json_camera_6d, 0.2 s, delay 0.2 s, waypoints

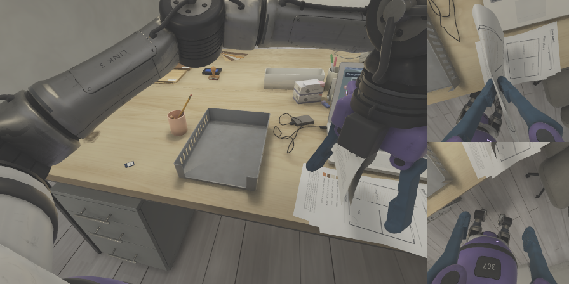R 184 61 291, 8 78 62, 49 51 -71, 100. L 312 -14 482, 11 72 68, 95 14 -29, 2. Camera 519, -8 -78 -62
{"right": {"position": [0.184, 0.061, 0.291], "rotation": [0.869, -0.358, 0.342, 0.489, 0.513, -0.705], "gripper": 0.100}, "left": {"position": [0.312, -0.014, 0.482], "rotation": [0.304, -0.676, 0.671, 0.947, 0.136, -0.292], "gripper": 0.002}}

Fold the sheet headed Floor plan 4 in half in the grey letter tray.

{"right": {"position": [0.184, 0.061, 0.291], "rotation": [0.869, -0.358, 0.341, 0.488, 0.513, -0.706], "gripper": 0.100}, "left": {"position": [0.312, -0.013, 0.481], "rotation": [0.303, -0.679, 0.669, 0.947, 0.136, -0.291], "gripper": 0.004}}
